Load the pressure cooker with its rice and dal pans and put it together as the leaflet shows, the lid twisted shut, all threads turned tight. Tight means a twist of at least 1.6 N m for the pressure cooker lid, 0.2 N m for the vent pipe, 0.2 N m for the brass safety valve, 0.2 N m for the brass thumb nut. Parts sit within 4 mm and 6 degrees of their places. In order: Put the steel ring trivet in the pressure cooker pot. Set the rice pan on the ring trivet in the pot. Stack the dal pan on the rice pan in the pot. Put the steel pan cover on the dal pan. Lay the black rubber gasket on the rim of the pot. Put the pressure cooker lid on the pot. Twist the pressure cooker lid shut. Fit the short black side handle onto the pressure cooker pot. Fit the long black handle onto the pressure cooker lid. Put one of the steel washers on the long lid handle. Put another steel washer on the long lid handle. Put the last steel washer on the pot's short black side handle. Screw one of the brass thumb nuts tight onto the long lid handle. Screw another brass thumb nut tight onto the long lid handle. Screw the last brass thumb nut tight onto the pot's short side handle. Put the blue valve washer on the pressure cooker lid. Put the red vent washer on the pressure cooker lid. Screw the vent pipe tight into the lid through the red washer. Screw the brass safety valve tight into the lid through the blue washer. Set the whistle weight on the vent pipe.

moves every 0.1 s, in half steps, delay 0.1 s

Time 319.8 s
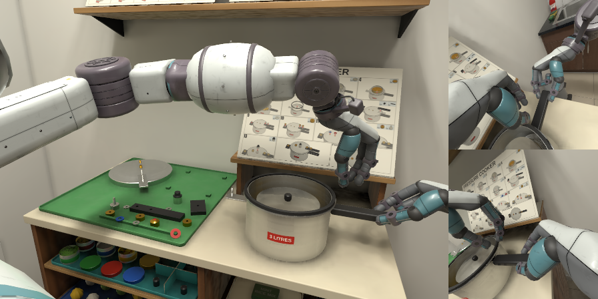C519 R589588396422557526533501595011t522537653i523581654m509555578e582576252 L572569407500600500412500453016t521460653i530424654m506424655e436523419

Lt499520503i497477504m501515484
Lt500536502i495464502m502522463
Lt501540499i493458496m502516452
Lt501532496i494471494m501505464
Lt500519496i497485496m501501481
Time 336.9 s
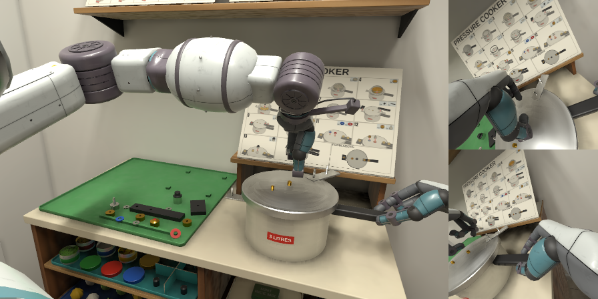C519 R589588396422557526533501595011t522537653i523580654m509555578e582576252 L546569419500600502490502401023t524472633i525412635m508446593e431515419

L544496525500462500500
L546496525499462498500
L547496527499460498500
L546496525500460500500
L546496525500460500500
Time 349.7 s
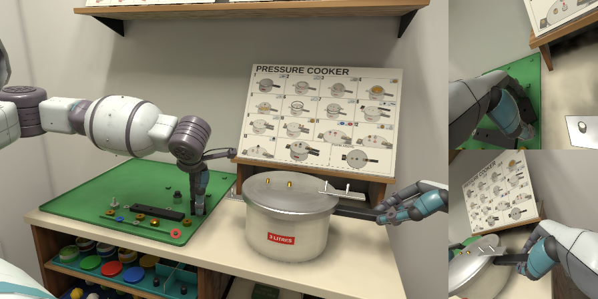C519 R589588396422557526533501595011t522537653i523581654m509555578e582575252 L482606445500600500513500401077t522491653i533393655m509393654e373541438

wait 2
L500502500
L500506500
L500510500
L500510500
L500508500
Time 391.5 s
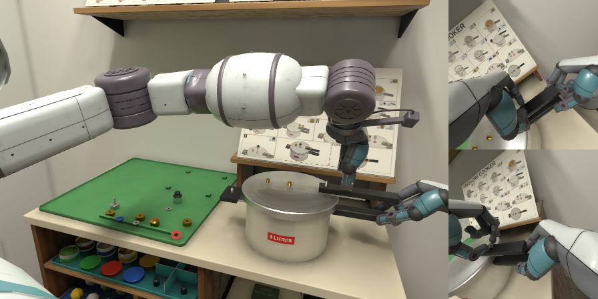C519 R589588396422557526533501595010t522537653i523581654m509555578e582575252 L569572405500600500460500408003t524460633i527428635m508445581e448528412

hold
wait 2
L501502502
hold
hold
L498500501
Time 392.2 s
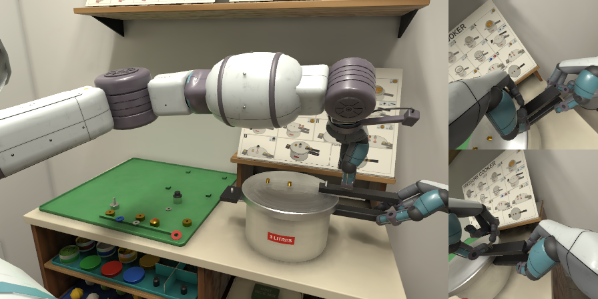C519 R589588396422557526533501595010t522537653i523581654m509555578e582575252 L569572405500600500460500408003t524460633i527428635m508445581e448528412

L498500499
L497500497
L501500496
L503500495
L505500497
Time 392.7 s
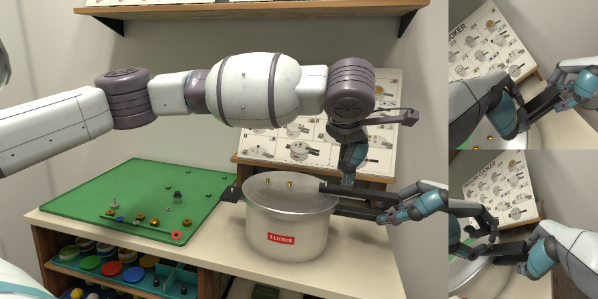C519 R589588396422557526533501595010t522537653i523581654m509555578e582575252 L569572404500600500461500408002t524459633i527428636m508445581e448528412

L506500500
L503500503
L499500504
L498500501
L498500499
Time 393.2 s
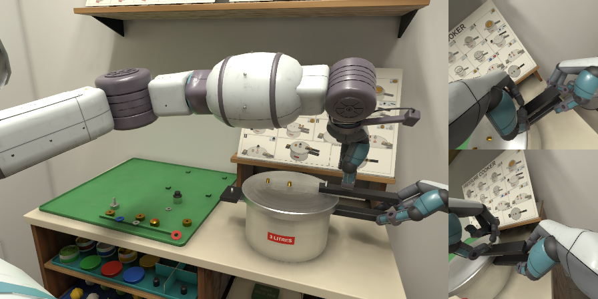C519 R589588396422557526533501595010t522537653i523581654m509555578e582575252 L570572405500600500460500408003t524460633i527428636m508445581e448528412

hold
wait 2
L500502500
L500506500
L500508500
L500510500
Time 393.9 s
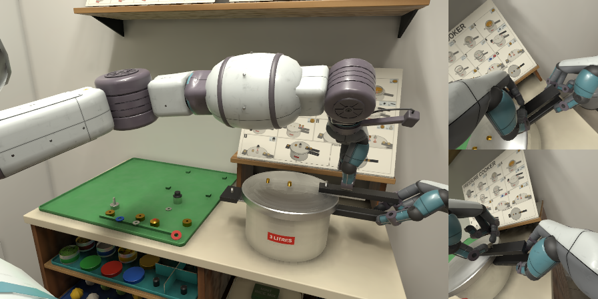C519 R589588396422557526533501595010t522537653i523581654m509555578e582575252 L569573405500600500460500408003t524460633i527428636m508445581e448529412

L500510500
L500510500
L500506500
hold
hold
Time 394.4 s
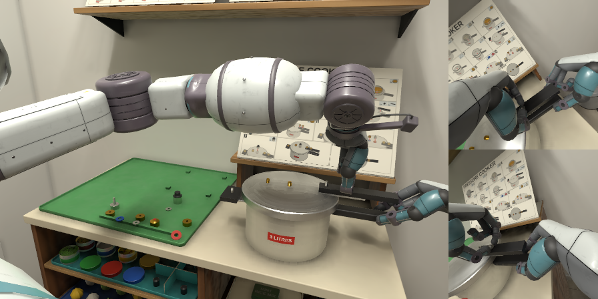C519 R589588396422557526533501595010t522537653i523581654m509555578e582575252 L569575405500600500461500408003t524460633i527429635m508445581e448530412

Lt500498500i500502499
Lt500501500i500501500
Li500499500
Lt500501500
Lt500502500i500498500
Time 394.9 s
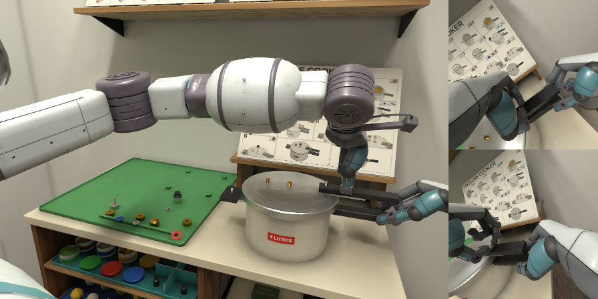C519 R589588396422557526533501595010t522537653i523581654m509555578e582575252 L569575405500600500461500408003t524461634i527429635m508445581e448530412

Li499497500
Lt500506500i499493500m500500501
Lt501507500i499490501m500501506
Li499491501m500500507
Lt500502500m500500508
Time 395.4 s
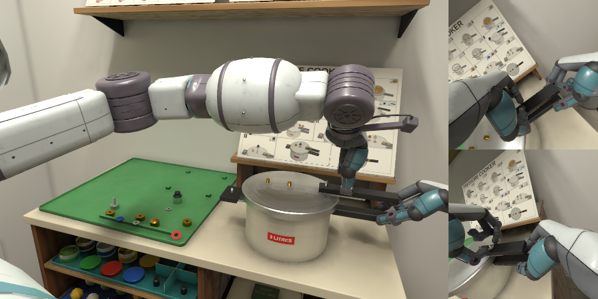C519 R589588396422557526533501595010t522537653i523581654m509555578e582575252 L569575405500600500460500408013t524467633i526420635m508446585e448530412

Li500501500m500500506
hold
L494488502500502500500t500499500m500500502
L485464504i500501500
L459456515500504500500t500498500
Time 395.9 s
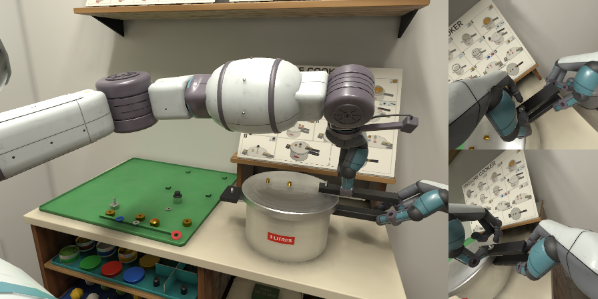C519 R589588396422557526533501595010t522537653i523581654m509555578e582575252 L569574405500600500460500408014t524467633i526419635m508446592e447528413

L426472526500508500500t500497500e428486548
L403492539500510500500e402494559
L393498541500510500500e392500560
L392500539499510502500e390506554
L394500539499512502500e389506548
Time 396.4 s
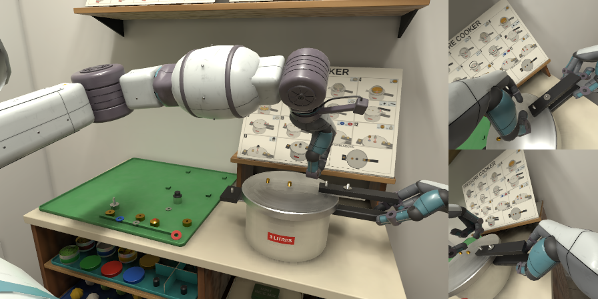C519 R589588396422557526533501594010t522537653i523581654m509555578e582575252 L550568412501600501454501411011t524464633i526419635m508446593e429527424

L394498539499512502500e385506543
L394498539499510502500e384508537
L394498539499510502500e386510529
L394498539499512502500e383512525
L394504539498514501500e379518518
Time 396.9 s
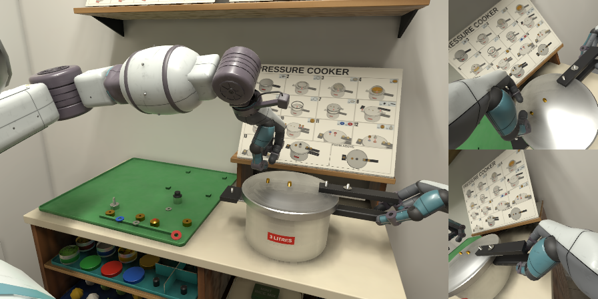C519 R589588396422557526533501595010t522537653i523581654m509555578e582575252 L520568422500600501445501417011t524464633i526419635m508446593e393529435

L396516538498516501500e379528514
Re500496500 L401522539498520501500e375528505
L402540537499524502500e374538501
L406542536498528501500e374538492
L407560533497530503500e377548488
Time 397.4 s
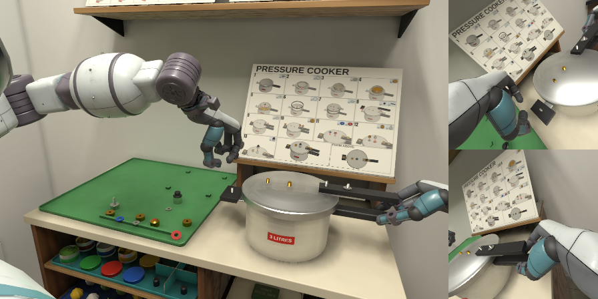C519 R589588396422557526533501595010t522537653i523581654m509555578e582575252 L497572431501600501433501426011t524464633i526419635m508446593e367535437

L410558534498530501500e383546480
L412558534498532501500e385538473
L411558532498532501500
L412556534498532499500
L419562530498528499500
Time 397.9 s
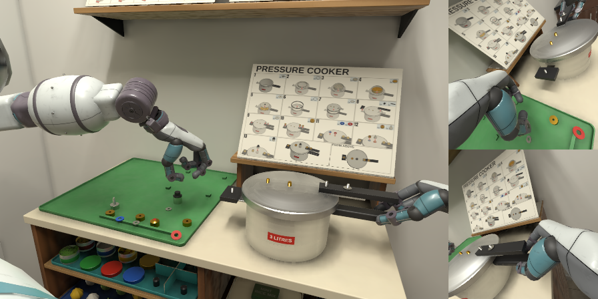C519 R589588396422557526533501594010t522537653i523581654m509555578e582575252 L471589440500600501413500450011t524464633i526419635m508446593e331548429

L431564527500524500500
L455566518500516500500e450518476
L480564510
L496548501
L499524498
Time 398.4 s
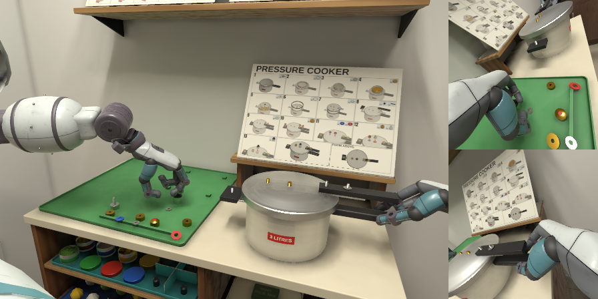C519 R589588396422557526533501594010t522537653i523581654m509555578e582575252 L458605445500600500407500464011t524464633i526419635m508446593e320554424

hold
hold
hold
L508518500498500501500
L515532500
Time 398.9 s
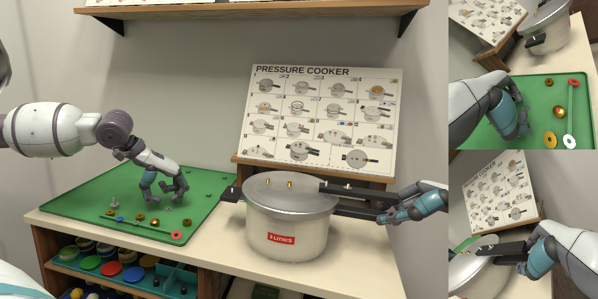C519 R589588396422557526533501595010t522537653i523581654m509555578e582575252 L458608445500600500407500464011t524464633i526419635m508446593e320554424

L511528501
hold
hold
hold
L500502500
L500504500
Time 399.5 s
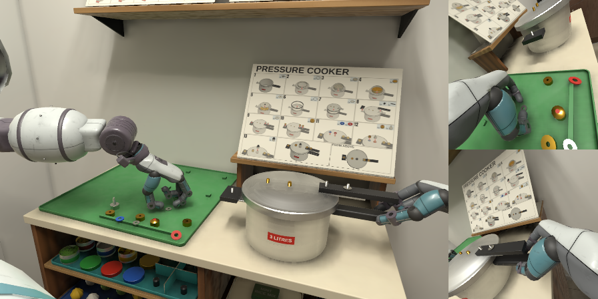C519 R589588396422557526533501595010t522537653i523581654m509555578e582575252 L460612445500600500407500464011t524464633i526419635m508446593e322556425

L500508500
L500510500
L500512500
hold
L500498500
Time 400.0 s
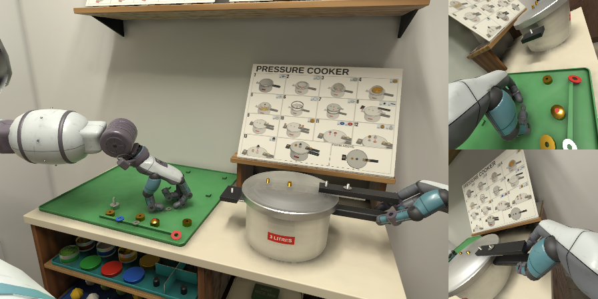C519 R589588396422557526533501595010t522537653i523581654m509555578e582575252 L460613445500600500407500464011t524464633i526420635m508446593e322557425

Li500500501
hold
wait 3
Lt500498500i500504500
Lt500496500i500505500
Li501505500
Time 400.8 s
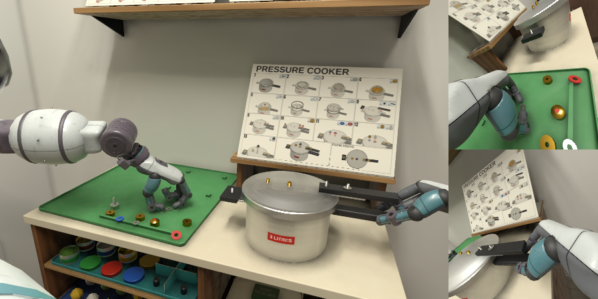C519 R589588396422557526533501595010t522537653i523581654m509555578e582575252 L460613445500600500407500464007t524462633i526423636m508446593e322556425

Lt500497500i501505500
Lt500498500i501505500
Lt500497500i500505500
Lt500501500i500501500
Lt500499499i500502498m500500499
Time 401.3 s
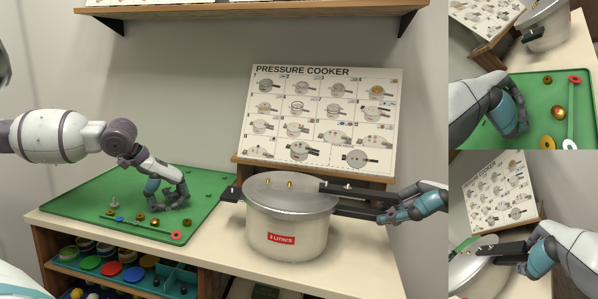C519 R589588396422557526533501595010t522537653i523581654m509555578e582575252 L460613445500600500407500464002t524460634i527428636m508446593e322556425

Lt500497498i500503497m500500496
L500502500
Li501504499m500500496
Lt500496499m500500496
Lm500500496
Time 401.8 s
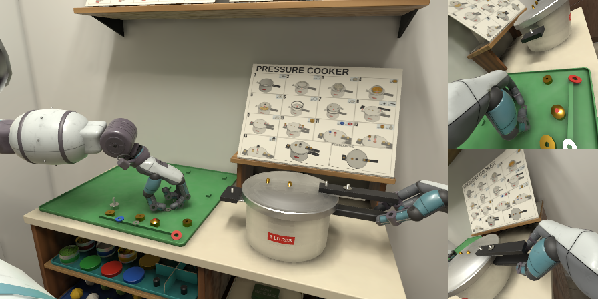C519 R589588396422557526533501595010t522537653i523581654m509555578e582575252 L460613445500600500407500464002t524459633i527429635m508446587e322557425

L500502500m500500496
hold
Lm500499497
hold
hold
L500484500
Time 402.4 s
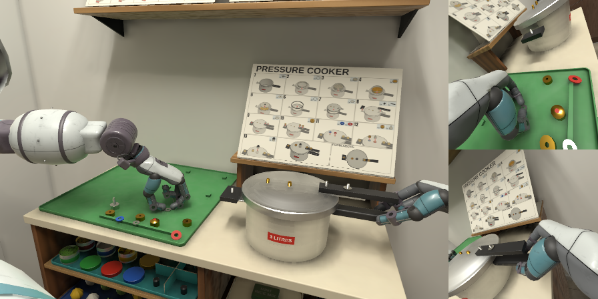C519 R589588396422557526533501595010t522537653i523581654m509555578e582575252 L460613445500600500407500464002t524459633i527429636m508445582e322557425

L500466500500498500500
L508440498500492500500
L521424492500486500500
L545418484501480502500e548468524
L569424478501474502500e580464535
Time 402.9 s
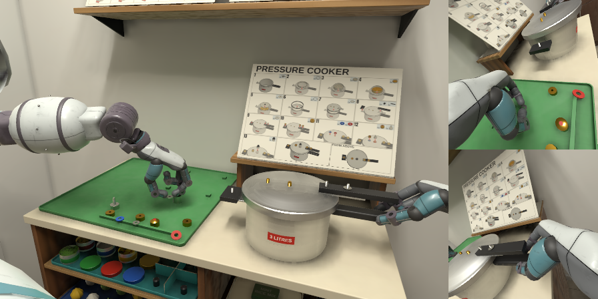C519 R589588396422557526533501595010t522537653i523581654m509555578e582575252 L463600444500600500410500457002t524459633i527429636m508445581e323554426

L586430473501470502500e602464539
L591432469501466502500e614466538
L593432469502466499500e620460532
L593434469502468499500e623456525
L593434469502468501500e623452519
